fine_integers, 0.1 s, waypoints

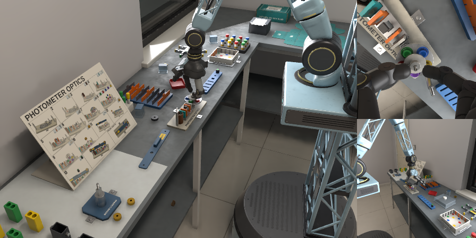R 549 -25 75, 4 -5 -100, 64 -76 6, 18, tips 0 -22 158, 30 123 158, 0 20 160, -30 124 157. Base. Camera 255 1297 888, 22 -79 -58, -97 -25 -1
54917,-2487,7469,28968,10589,355,1845,0,-2179,15801,3034,12336,15786,0,1996,16034,-3034,12429,15708,0,0,0

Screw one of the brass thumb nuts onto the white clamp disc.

55753,-3669,9608,29033,10441,226,2801,0,-2620,15800,3034,12295,15815,0,2489,16034,-3034,12426,15717,100,0,-5
